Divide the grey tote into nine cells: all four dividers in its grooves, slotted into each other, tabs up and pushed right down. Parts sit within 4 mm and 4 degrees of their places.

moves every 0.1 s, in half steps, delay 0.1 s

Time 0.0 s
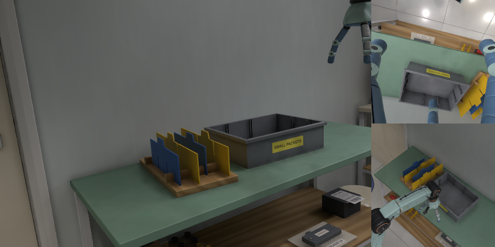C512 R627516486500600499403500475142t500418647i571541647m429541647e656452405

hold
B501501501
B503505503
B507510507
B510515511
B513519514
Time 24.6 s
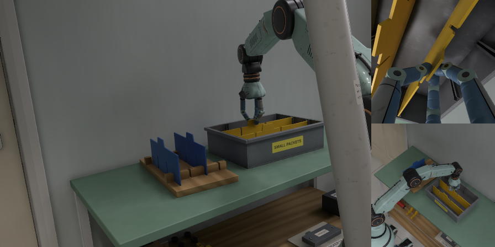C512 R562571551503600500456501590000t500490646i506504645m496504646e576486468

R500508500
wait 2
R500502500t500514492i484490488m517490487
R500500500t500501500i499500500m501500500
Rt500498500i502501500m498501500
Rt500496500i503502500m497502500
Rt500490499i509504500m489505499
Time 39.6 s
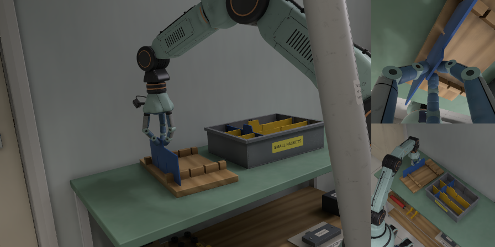C512 R479567493500600499591500541009t500486646i511506647m490506647e544478442

Rt500504500i496497500m505497499
Rt500499500i495497500m505497499
Rt500506497i493496496m507495496
Rt500517490i481489485m519488485
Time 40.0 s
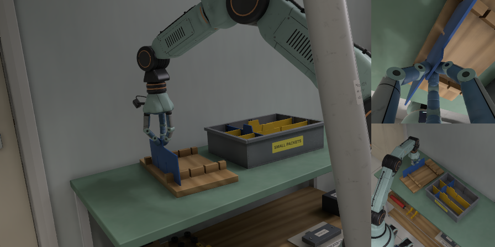C512 R479567493500600499591500541004t500487647i508504648m494504647e544478442

Rt500526484i471483473m529483473
Rt500527482i470483471m531482470
Ri470483472
hold
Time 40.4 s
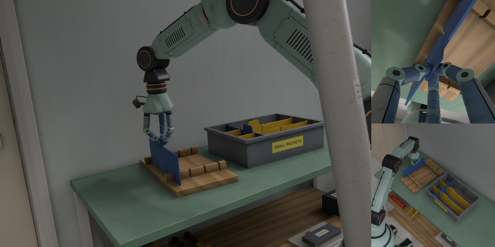C512 R479567493500600499591500541000t500489646i506503645m496503646e544478442

hold
hold
R500494500
R500472500
R500446500
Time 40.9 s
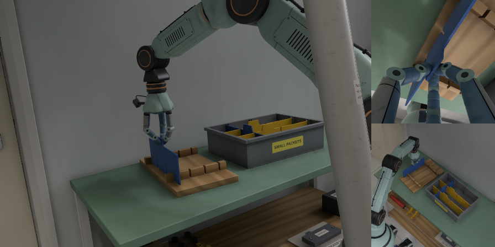C512 R479565493500600499591500541000t500490645i505504645m496504646e544477441

R500422500
R502410501499498497500
R512408507499488497500
R526416515500474500500
